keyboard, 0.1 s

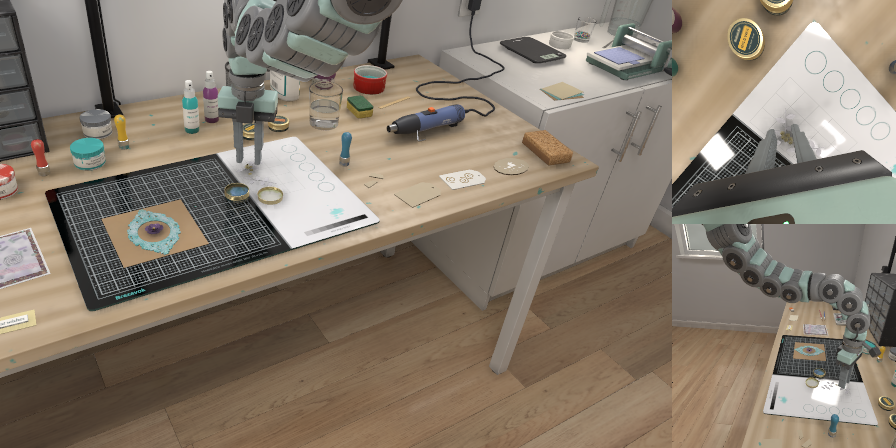R -133 682 1114, 0 100 -1, 100 0 -6, 26. Base. Camera 716, 4 60 80, 100 -7 0

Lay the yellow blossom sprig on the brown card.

> f3
